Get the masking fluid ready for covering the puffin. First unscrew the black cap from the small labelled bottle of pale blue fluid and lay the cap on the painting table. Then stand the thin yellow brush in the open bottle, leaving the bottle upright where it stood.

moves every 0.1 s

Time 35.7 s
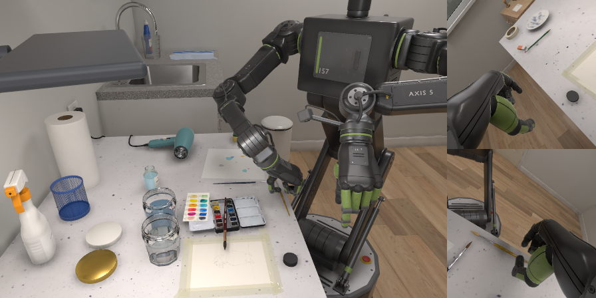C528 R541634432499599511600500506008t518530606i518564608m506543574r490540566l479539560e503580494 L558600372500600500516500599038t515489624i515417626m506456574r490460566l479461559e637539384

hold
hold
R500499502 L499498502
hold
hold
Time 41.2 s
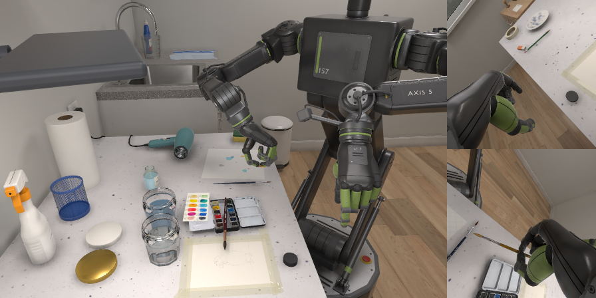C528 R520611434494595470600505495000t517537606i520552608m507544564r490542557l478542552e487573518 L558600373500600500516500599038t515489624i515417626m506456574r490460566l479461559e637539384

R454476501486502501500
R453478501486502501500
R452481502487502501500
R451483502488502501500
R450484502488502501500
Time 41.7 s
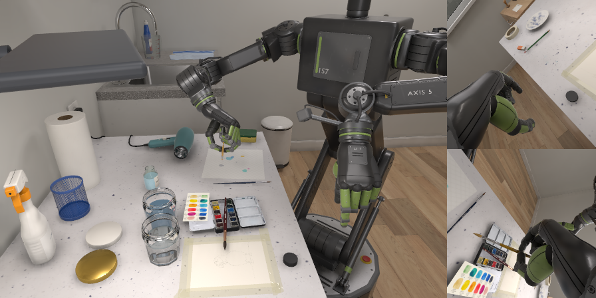C528 R494600434490585448599505490000t517537606i520552608m507544564r489542557l478542552e483569531 L558600373500600500516500599038t515489624i515417626m506456574r490460566l479461559e637539384

R451486502487502501500
R451488502487502501500
R449489503487502501500
R450491504487502501500
R450493505487502501500
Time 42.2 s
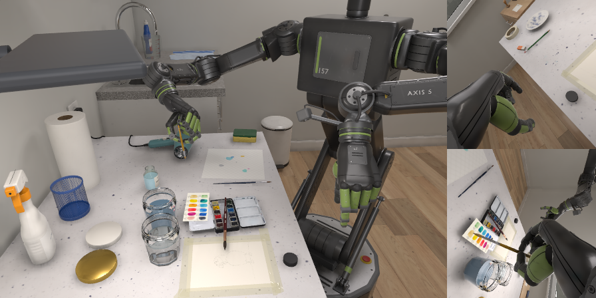C528 R466593436487570429599504486000t517537606i520552608m507544564r489542557l478542552e483568535 L558600373500600500516500599038t515489624i515417626m506456574r490460566l479461559e637539384

R450495506486502501500
R450498508485502501500
R453502510483503501500
R463506512483503501500
R478509513486502501500
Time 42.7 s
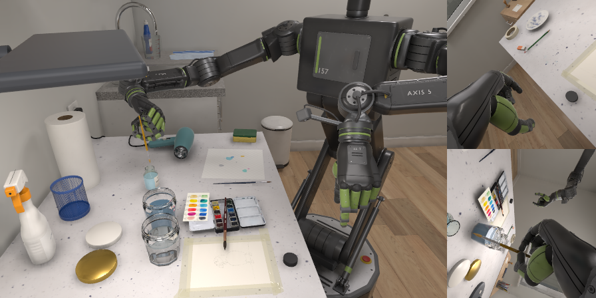C528 R440593441483546413598501481000t517537606i520552608m507544564r489542557l478542552e483568530 L557600373500600500516500599038t515489624i515417626m506456574r490460566l479461559e637539384

R491507511490502501500
R498502506
hold
Rt501504498i500496497
hold
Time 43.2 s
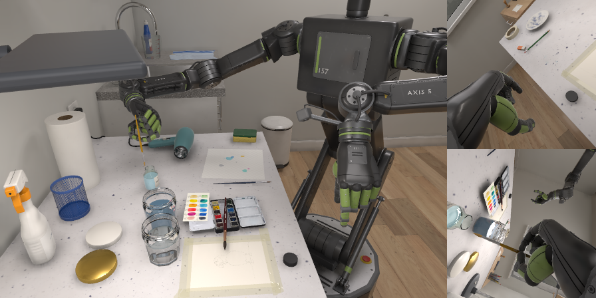C528 R438594444481538409598500479000t517537606i519552608m507544564r489542557l478542552e484570531 L558599373500600500516500599038t515489624i515417626m506456574r490460566l479461559e637539384

R501499500
R502499501t501504499i501497498
R505503505t501502499i501498499m500500501r500500501l501499501
R508507510m500500502r500499502l501499502
R507513510i500498499m500500503
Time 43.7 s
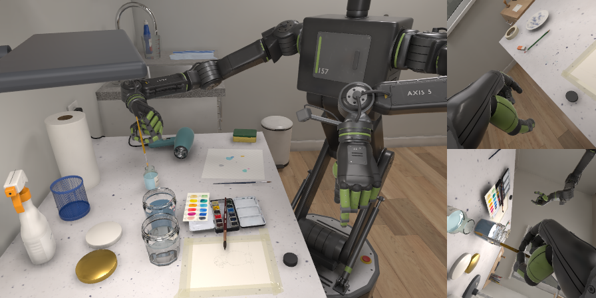C528 R439596445481538410598500479000t518537606i520552608m507544565r490542558l479541553e484572535 L558600373500600500516500599038t515489624i515417626m506456574r490460566l479461559e637539384

R503517507r500500502
R501520504
R501522503
R502522503
R501520504
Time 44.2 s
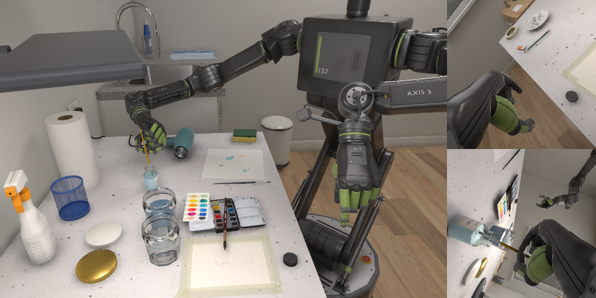C528 R440608448481538410598500479000t518537606i519552608m507544567r490542560l479541554e486576534 L557600373500600500516500599038t515489624i515417626m506456574r490460566l479461559e637539384

R501516503
R501513502
R501507502
R502501501
hold
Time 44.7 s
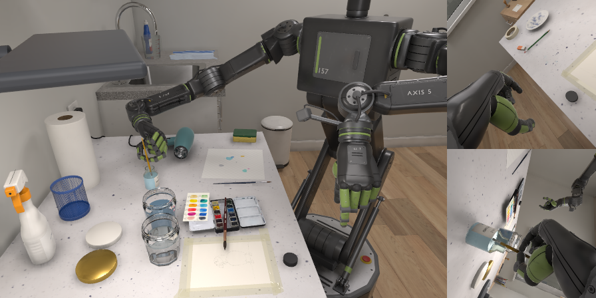C528 R440614449481538410598500479000t518537606i519552608m507544567r490542560l479541554e487577532 L557600373500600500516500599038t515489624i515417626m506456574r490460566l479461559e637539384

hold
hold
hold
R501498500
hold
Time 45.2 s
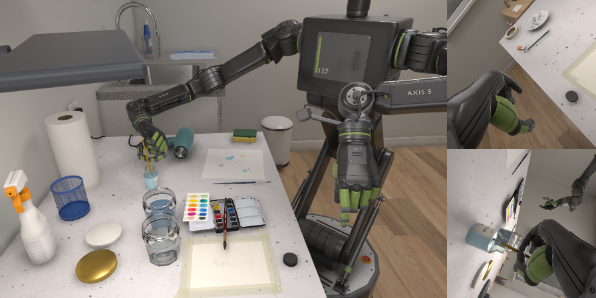C528 R439614449480538410598500479000t518537606i519552608m507544567r490542560l479541554e487577532 L558600373500600500516500599038t515489624i515417626m506456574r490460566l479461559e637539384

R502498500
R502498500
hold
hold
R502498501i500499499
